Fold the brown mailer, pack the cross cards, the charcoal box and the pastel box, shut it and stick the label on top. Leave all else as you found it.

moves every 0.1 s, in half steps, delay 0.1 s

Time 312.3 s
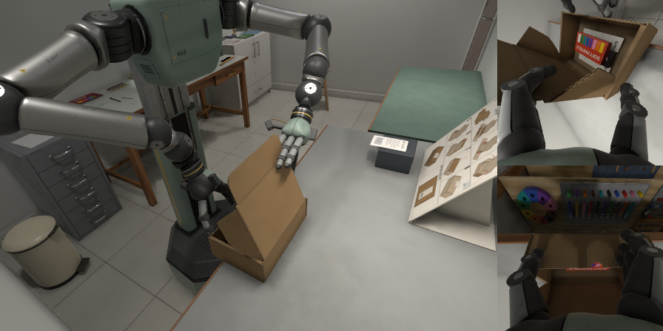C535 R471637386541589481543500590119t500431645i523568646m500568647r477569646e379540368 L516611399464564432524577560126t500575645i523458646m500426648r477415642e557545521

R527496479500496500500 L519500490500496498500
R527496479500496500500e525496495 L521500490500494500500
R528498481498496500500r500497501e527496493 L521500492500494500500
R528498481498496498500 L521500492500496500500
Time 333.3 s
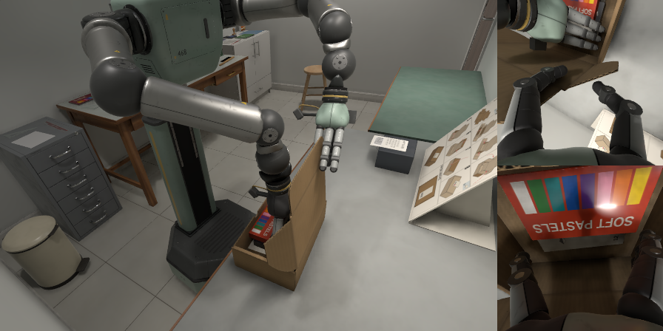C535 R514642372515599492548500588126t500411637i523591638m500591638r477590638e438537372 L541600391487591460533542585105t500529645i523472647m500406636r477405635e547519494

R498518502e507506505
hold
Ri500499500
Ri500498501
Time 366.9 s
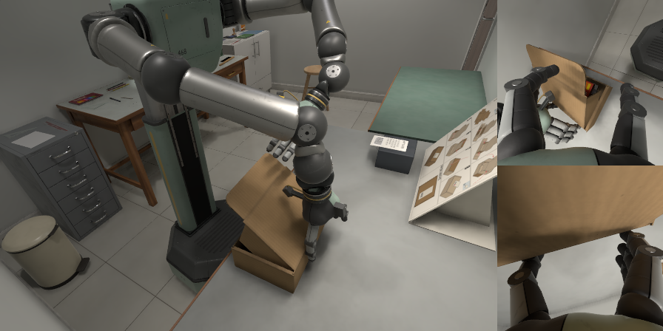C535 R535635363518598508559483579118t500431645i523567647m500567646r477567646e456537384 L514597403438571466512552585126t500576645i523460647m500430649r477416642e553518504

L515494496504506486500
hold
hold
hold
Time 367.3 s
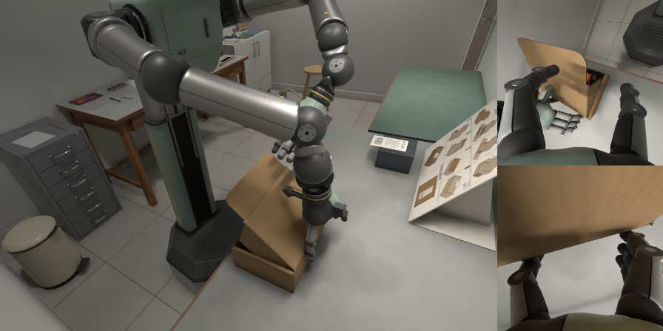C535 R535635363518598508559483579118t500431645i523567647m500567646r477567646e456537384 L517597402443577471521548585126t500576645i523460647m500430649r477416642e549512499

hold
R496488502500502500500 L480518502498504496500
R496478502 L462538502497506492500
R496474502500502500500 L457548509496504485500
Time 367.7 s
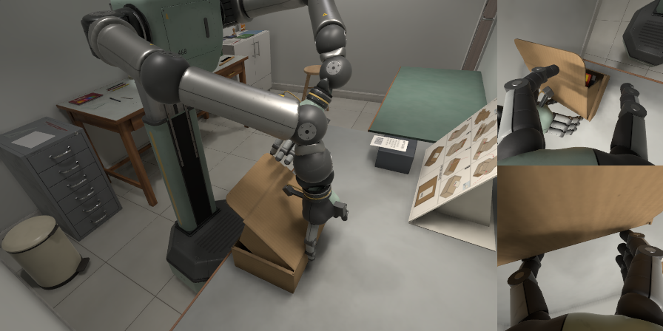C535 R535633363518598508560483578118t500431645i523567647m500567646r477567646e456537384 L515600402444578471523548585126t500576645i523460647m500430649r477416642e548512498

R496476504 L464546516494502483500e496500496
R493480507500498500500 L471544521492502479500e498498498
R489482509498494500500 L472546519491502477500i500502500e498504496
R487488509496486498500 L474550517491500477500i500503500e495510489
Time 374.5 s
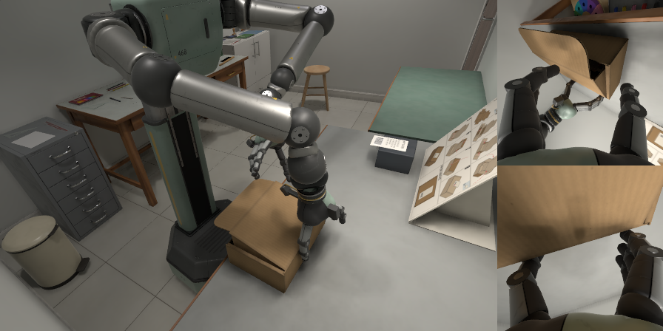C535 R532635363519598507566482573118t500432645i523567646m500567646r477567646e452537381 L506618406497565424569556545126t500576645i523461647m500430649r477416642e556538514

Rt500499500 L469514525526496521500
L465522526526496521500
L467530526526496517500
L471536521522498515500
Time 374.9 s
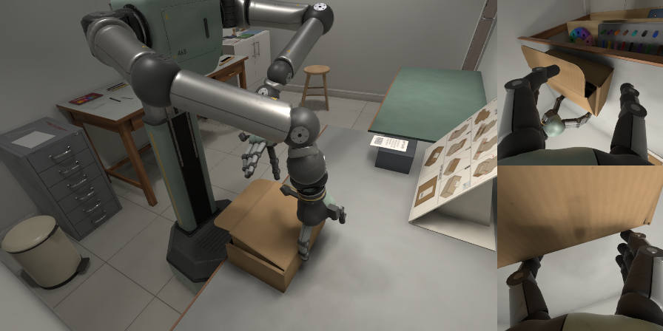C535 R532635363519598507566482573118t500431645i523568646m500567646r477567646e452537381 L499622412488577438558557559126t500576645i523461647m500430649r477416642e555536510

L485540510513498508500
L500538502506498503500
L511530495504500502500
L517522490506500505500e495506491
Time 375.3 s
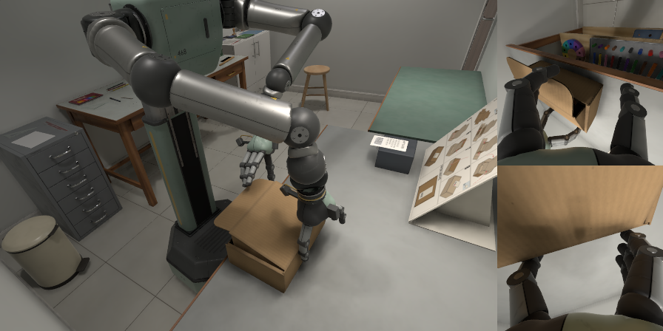C535 R532635363519598507566482573118t500431645i523568646m500567646r477567646e452537381 L497631413484582445554554565126t500576645i523461647m500430649r477416642e553540507

L513512493e497498492
hold
hold
L502498500500500500500
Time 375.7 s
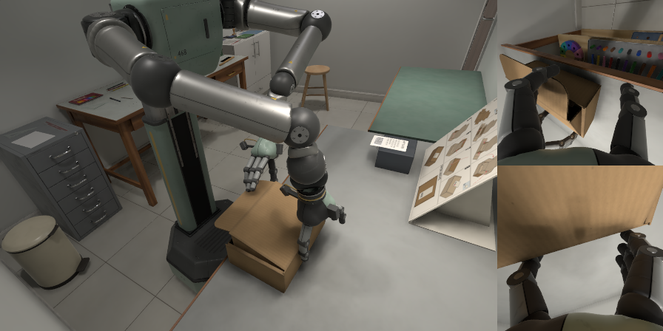C535 R532635363519598507566482573118t500431645i523568646m500567646r477567646e452537381 L499633412482583446553554565126t500576645i523461647m500429648r477416642e552540506

hold
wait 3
Rt500500501
R500498504
hold
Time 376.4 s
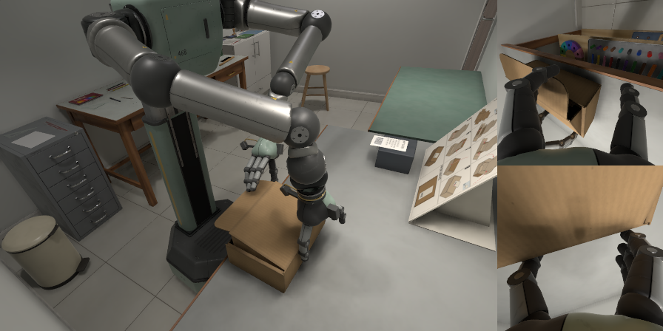C535 R532635363519598507566482573119t500430645i523568646m500567646r477567646e452537381 L500633412482583446553554565126t500576645i523461647m500429648r477416642e552540506

hold
hold
Rt500500499 L506496501493502493500
L510492499485504486500
L512490497482504484500
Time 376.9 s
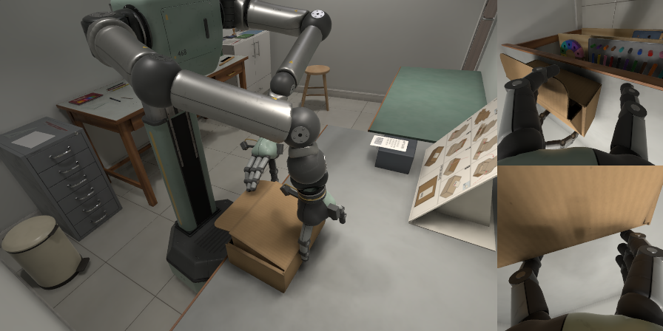C535 R532635363519598507566482573118t500431645i523568646m500567646r477567646e452537381 L500633412483582445555554564126t500576645i523461647m500429648r477416642e553540507

L511492493481504486500
L513492491483502488500
L513492491485502490500
L513494491485502492500
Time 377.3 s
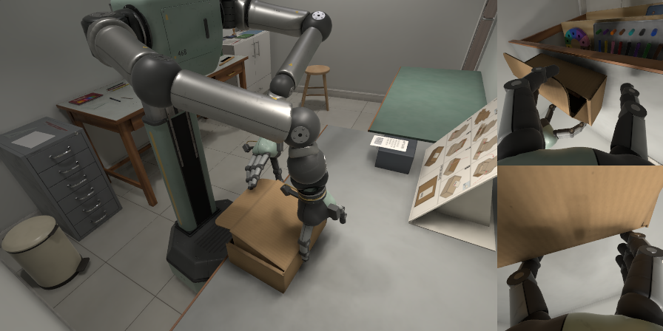C535 R533635363519598506566482573118t500431645i523568647m500567646r477567646e452537381 L503631410490576435563555555126t500576645i523460646m500430649r477416642e554542510

L515494490487500492500i500502501
L511494493491498495500i500503501
Li500504501
L504500498500498500500i500505500
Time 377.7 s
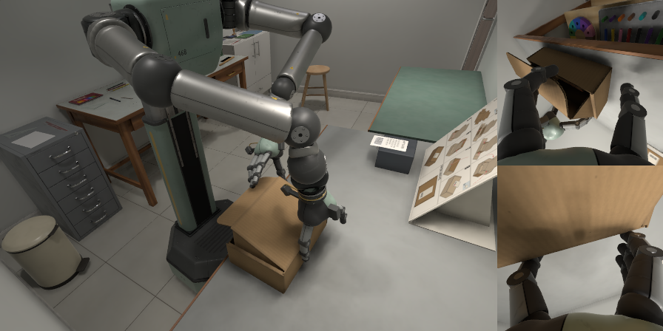C535 R533635363519598506566482573118t500431645i523567647m500567646r477567646e453537381 L505630409492570429567557549126t500576645i523459647m500430648r477416642e555543513

Li500506499
Rt500500501 L504498496500498500500
L513492491493500493500i500505499e500496498
L524484485486500484500e500498500
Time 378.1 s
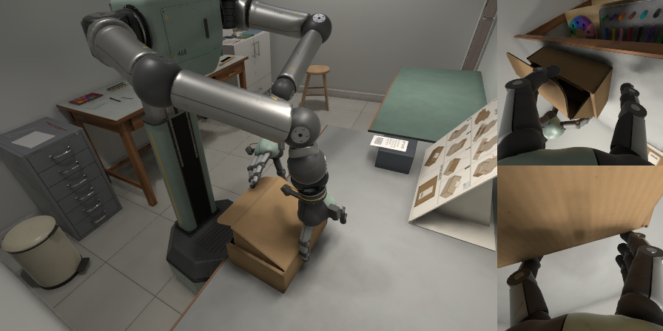C535 R533635363519598506567482573119t500430645i523567647m500567646r477567646e453537381 L505630408493569428567557548126t500576645i523462646m500429648r477416642e555543513

Rt500501500 L530482481482500480500e500502502
Ri500499500 L533486480480500478500e498506500
L533488480478498477500i500497501e496508496
Rt500501500 L531488479479498475500i500495501e495512493
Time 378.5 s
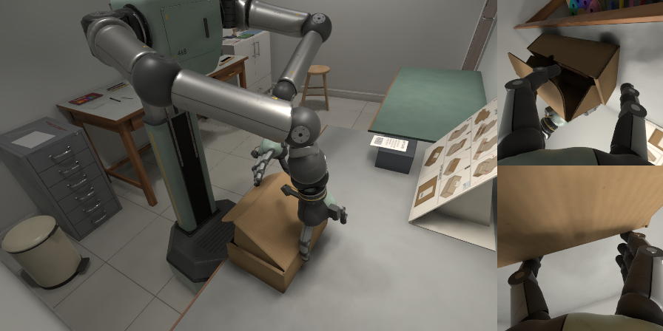C535 R533635363519598506567482572118t500431645i523567647m500567646r477567646e453537381 L510626404501560420576552539126t500576645i523462646m500427648r477416642e555543513

L531488479479500473500i500495501e494528501
L528490481479500471500e491544507
L526496483477498469500i500501500m500506502e485558508
L524498485478498467500i500505499m500507503e480558502
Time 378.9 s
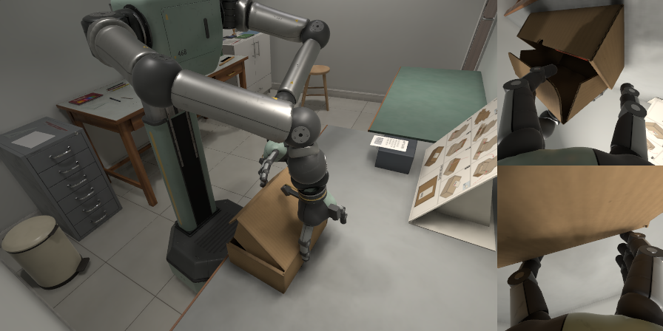C535 R533635363519598506567482573118t500431645i523567646m500567646r477567646e453537381 L516624400510545411586541531126t500576645i523457647m500425647r477416642e554549514

L522498486478498465500e476562501
L519496488477496469500e473564503
L515498494486496480500e481546504
Ri500500501 L508498497495498491500i500501500
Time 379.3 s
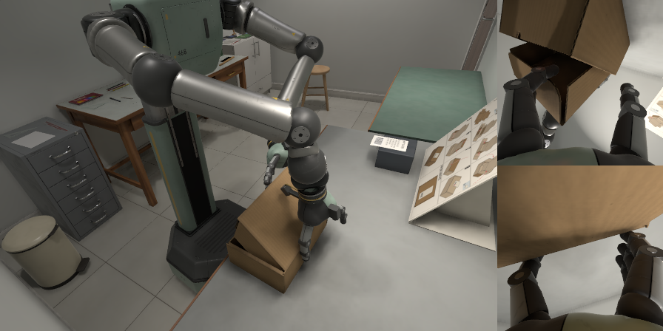C535 R533635363519598506567482573118t500431645i523567646m500567646r477567646e453537381 L520624397519528406593526526126t500576645i523460646m500425647r477416642e549561515

hold
L500498500i500501501
Li500491501m500494497r500506503
Li500488500m500485492r500508503
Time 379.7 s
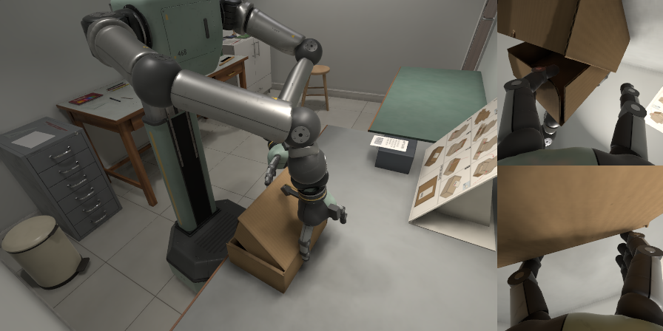C535 R533635363519598506566482573118t500431645i523568647m500567646r477567646e453537381 L521623397519527406593524526126t500576645i523460647m500425647r477416642e549563516

Li500484499m500485492r500509504
Rt500500499i500499499 Li500484498m500486491r500508503
Li500484497m500494496r500513505
Rt500499499 Li500484497m500501501
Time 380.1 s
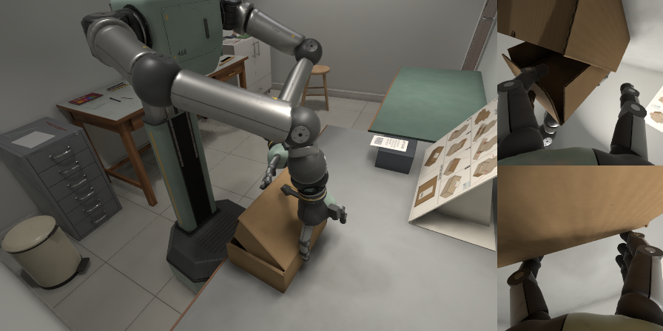C535 R533635363519598507566482573117t500432645i523567647m500567646r477567646e453537381 L521623397519527406594524526126t500576645i523442646m500408638r477419643e549563516

Rt500499500 Li500485496m500505504
Li500485495
Rt500499500 Li500488496m500502502
Li500493499m500499500
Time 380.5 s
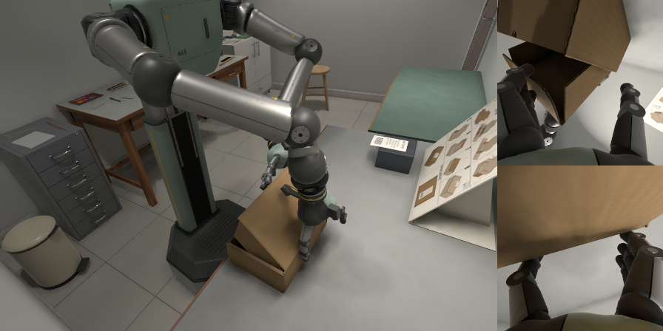C535 R533635363519598506566482573118t500431645i523567646m500567646r477567646e453537381 L521623397519526405594524526126t500576645i523424642m500411640r477420643e549563516

Rt500499500i500501500 Li500499502m500498499
Li500501502m500499499
Li500499501m500501501
Li500496499m500502501
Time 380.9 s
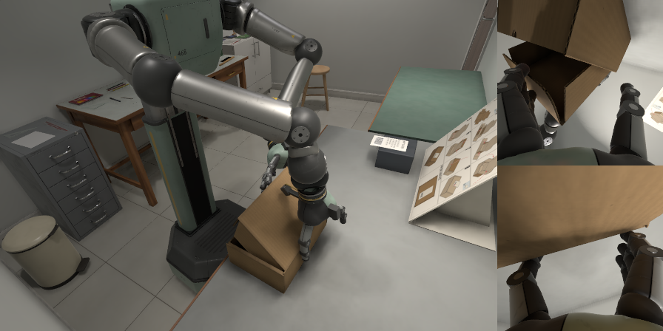C535 R533635363519598506566482573119t500431645i523567646m500567646r477567646e453537381 L521623397519526405594524526126t500576645i523420642m500410640r477420643e549563516

L504508500507498507500i500496499
L504514500513496514500i500495498
L502518502515494514500i500495498
L499520506517492514500i500496498
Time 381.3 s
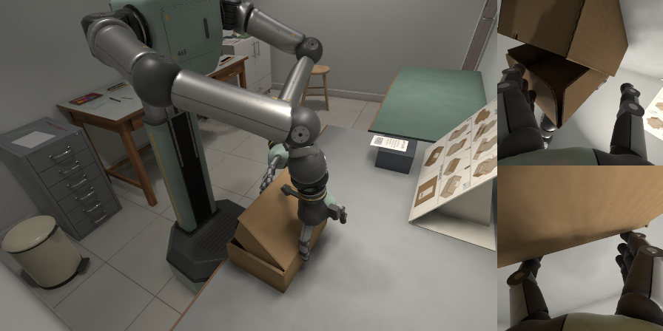C535 R533635363519598506566482573119t500431645i523567646m500567646r477567646e453537381 L521625397518532407592529528126t500576645i523414640m500413641r477420643e549562517

L499520506515490510500
Ri500500501 L499520506513490508500
L500514504
hold
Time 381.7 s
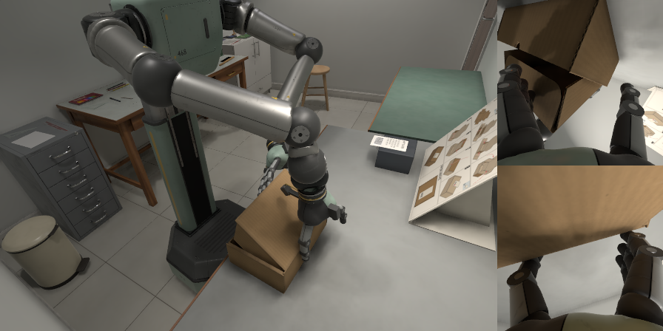C535 R533635363519598506566482573119t500431645i523568647m500567646r477567646e453537381 L520629399519541411588533534126t500576645i523411639m500412641r477418642e550562518

L504504498
hold
hold
Rt500500501i500500499 L500510502504494500500
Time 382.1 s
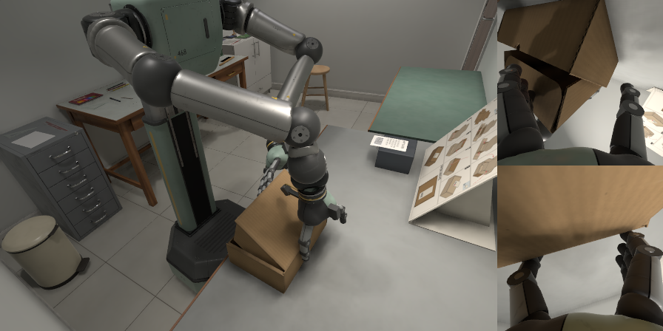C535 R533635363519598507566482573119t500431645i523567647m500567646r477567646e453537381 L520629399519541411588533534126t500576645i523411639m500412641r477418642e550563518

L498516504506494503500
L495520506508494503500
Rt500501500 L495520506
L493520505506496503500
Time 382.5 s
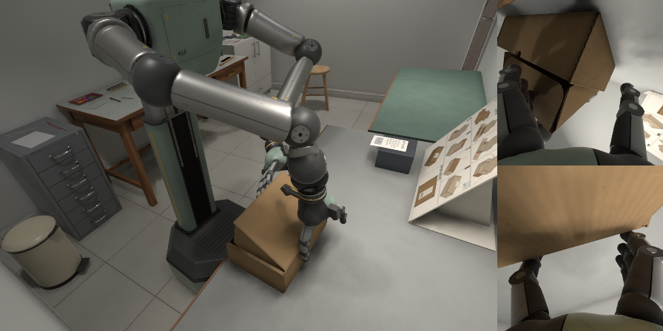C535 R533635363519598506566482573119t500430645i523567646m500567646r477567646e453537381 L518632400520544412587533536126t500576645i523411639m500412641r477419642e549564518

L496520504506496505500e495504493
L496518504506496505500
L496518504506498505500
L498512504
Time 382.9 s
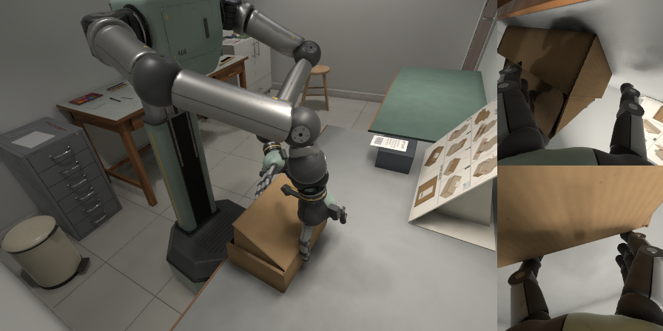C535 R533635363519598506566482573118t500431645i523568646m500567646r477567646e453537381 L517636401519547414586534538126t500576645i523411639m500412641r477422644e548565517

hold
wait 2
Lt500500499r500503502
Rt500500499 Lt500509495r500501501
Lt500508495r500503502
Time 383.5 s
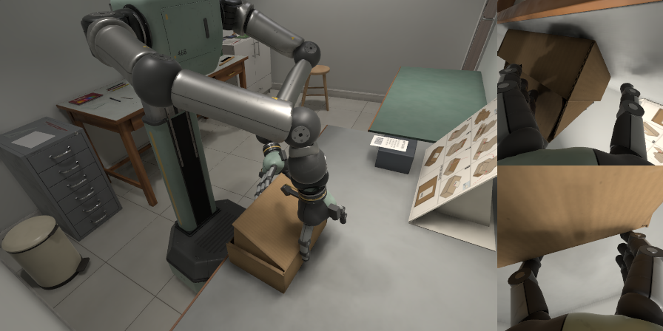C535 R533635363519598506566482573118t500431645i523568646m500567646r477567646e453537381 L517637402519548414586535538126t500576645i523411639m500412641r477422644e548566517

Lt500505497r500507504
L500498500500498500500t500502499r500507504
Ri500500501 Lt500500499r500508504
L500500498t500499500
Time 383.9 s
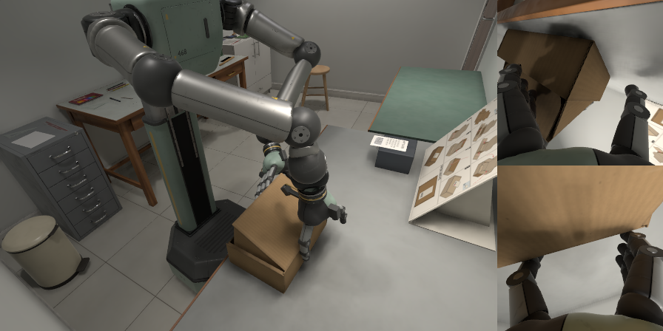C535 R533635363519598506566482573118t500432645i523567646m500567646r477567646e453537381 L517637402519547414586535538126t500582641i523411639m500412641r477421645e548566517

Lt500499500
Rt500499500 Lt500498501
hold
Ri500500499
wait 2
L496500502502496500500
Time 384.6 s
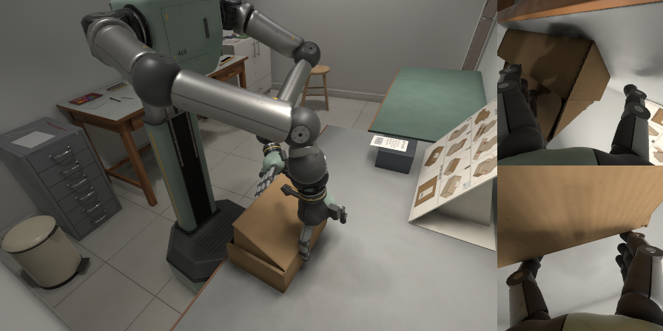C535 R533635363519598507566482573118t500431645i523567647m500567646r477567646e453537381 L517637402519547414586535538126t500580642i523411639m500412641r477421645e548566517

L493500505504494498500
L491500507504494498500
Rt500499501 L491500507504494498500r500507503
L493504507504492498500r500507504
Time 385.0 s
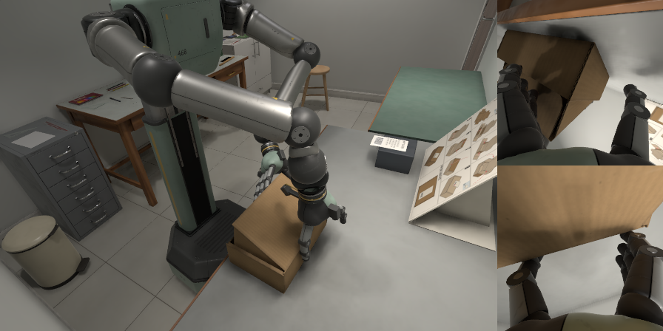C535 R533635363519598506566482573118t500431645i523567646m500567646r477567646e453537381 L516637403521548415585533540126t500580642i523411639m500412641r477422645e547566517

L493504507504490496500r500508504
L493506507504492496500
Rt500501500 L493506505506492497500t500499500
L495506506506492497500
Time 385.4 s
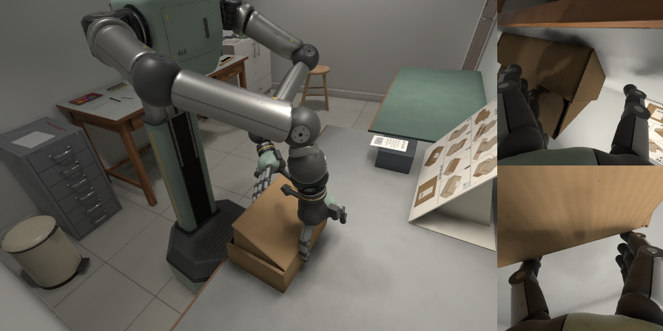C535 R533635363519598506566482573120t500430645i523567646m500567646r477567646e453537381 L515638404527550418584531546126t500580642i523411639m500412641r477423647e546568516

L495506506504492498500r500507503
Rt500501499 Lt500499500
L498502502t500498501r500507503
Lr500507503
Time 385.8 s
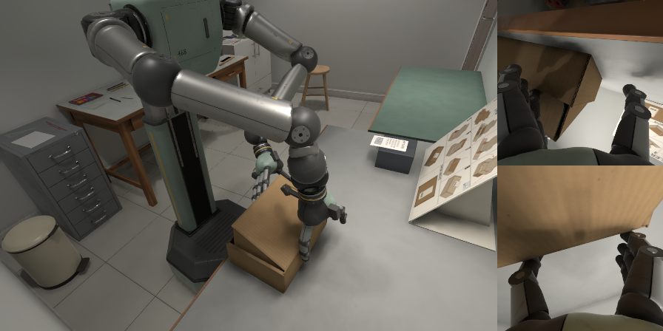C535 R533635363519598506566482573118t500431645i523568646m500567646r477567646e453537381 L514640405531552420582528550126t500579642i523411639m500412641r477424647e545569514

Ri500500501 Lt500498501
Lr500508503
L496500504
Rt500499500 L493500505
L491500507t500499500r500507503
Ri500499500 L489498509
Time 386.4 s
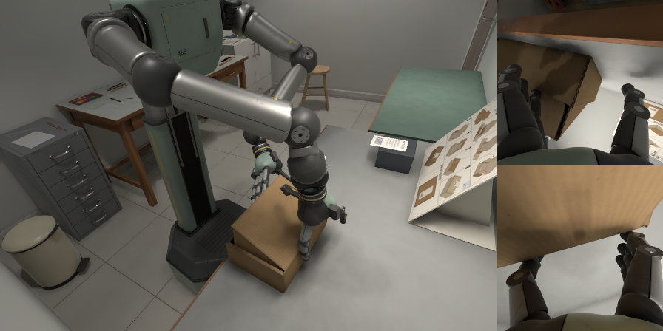C535 R533635363519598507566482573117t500432645i523568647m500567646r477567646e453537381 L513640406531552420582528550126t500577643i523411639m500412641r477426648e544569514

L489496509t500499500
Rt500499500 L489496509t500499500
Lt500498500e499496494
Ri500500499
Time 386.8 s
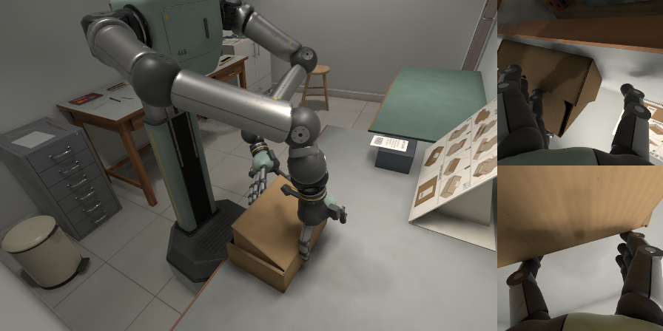C535 R533635363519598507566482573118t500431645i523567647m500567646r477567646e453537381 L511640407531552420582528550126t500575643i523411639m500412641r477429649e544570514

Lt500498500
Lt500497501
R498494502 L498496504t500498502i500517508m500515506r500498497
R504478496 L484490516t500495502i500521508m500519506r500501497
